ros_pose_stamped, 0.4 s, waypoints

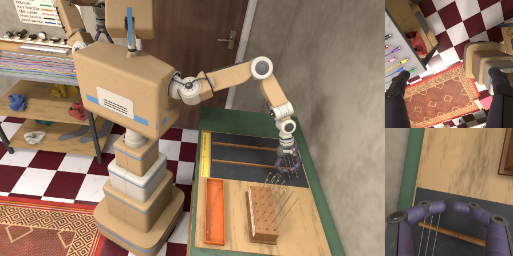R 121 -771 96, -20 -41 -89, -51 82 -26, 9, tips 0 -13 130, 0 13 130. L 348 468 244, 0 0 -100, -1 -100 0, 126, tips 0 75 146, 0 -74 147. Base. Camera -798 -649 1030, 68 28 -68, 46 -88 9
right_pose: {position: {x: 0.1206, y: -0.7714, z: 0.0965}, orientation: {x: 0.242, y: -0.942, z: 0.176, w: 0.152}}
right_gripper: {position: 0.0093}
right_thumb: {thumb_x: 0.0000, thumb_y: -0.0130, thumb_z: 0.1295}
right_index: {index_x: 0.0000, index_y: 0.0129, index_z: 0.1304}
left_pose: {position: {x: 0.3479, y: 0.4676, z: 0.2443}, orientation: {x: 1.000, y: -0.003, z: 0.000, w: 0.001}}
left_gripper: {position: 0.1261}
left_thumb: {thumb_x: 0.0000, thumb_y: 0.0745, thumb_z: 0.1460}
left_index: {index_x: 0.0000, index_y: -0.0741, index_z: 0.1465}
base: {forward: 0.0000, left: 0.0000, turn_left: 0.000}

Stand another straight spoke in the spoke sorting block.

right_pose: {position: {x: 0.1558, y: -0.7966, z: 0.0391}, orientation: {x: 0.200, y: -0.965, z: 0.163, w: -0.035}}
right_gripper: {position: 0.0091}
right_thumb: {thumb_x: 0.0000, thumb_y: -0.0123, thumb_z: 0.1296}
right_index: {index_x: 0.0000, index_y: 0.0130, index_z: 0.1303}
left_pose: {position: {x: 0.3481, y: 0.4674, z: 0.2443}, orientation: {x: 1.000, y: -0.003, z: 0.000, w: 0.000}}
base: {forward: 0.0000, left: -0.0001, turn_left: 0.000}
